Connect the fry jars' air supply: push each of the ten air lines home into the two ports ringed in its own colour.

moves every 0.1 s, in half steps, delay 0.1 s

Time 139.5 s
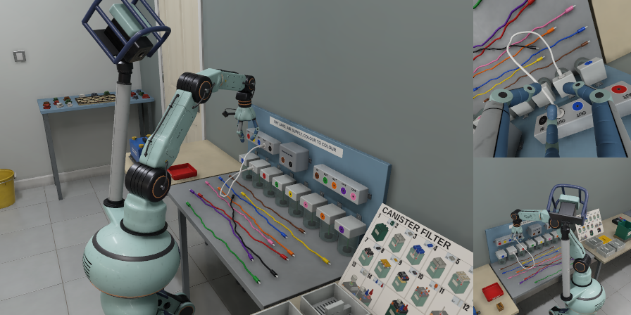C521 R511648690503600503544496589040t500472646i525514646m476514647e463576615

R461516541499462502500
R463524538499462502500
R463530538500462500500
R470536534500462500500
R474542529500462500500
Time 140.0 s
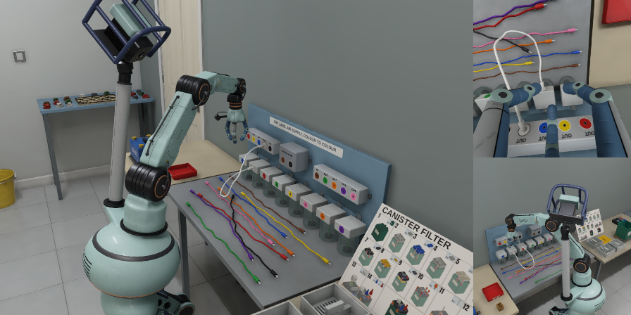C521 R501655700502600503509497600040t500472646i525514646m476514647e461580622

R476548526501462503500
R479550523501460503500
R481552520500462500500
R481552520500462500500
R481552520500462500500
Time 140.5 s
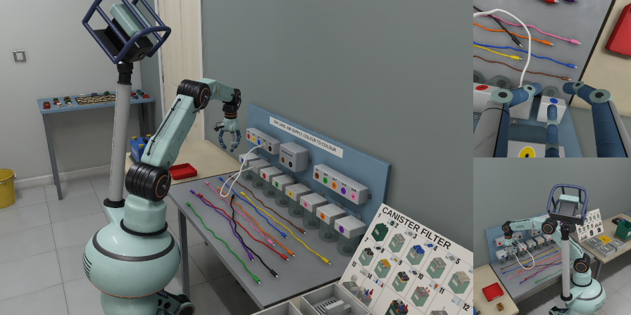C521 R495669707500600503472497596040t500472646i525514646m476514647e461585628

R480552521500462500500
R481552520500462500500
R481552520500462500500
R481552520500462500500
R480552521500462500500
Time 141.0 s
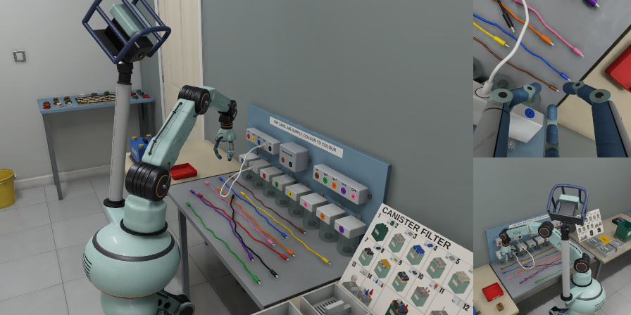C521 R489684712499600502439498579040t500472646i525514646m476514647e460593635

R484552519500462500500
R485554517501464498500
R487558513501466498500
R489564513500470500500
R495556506500484500500
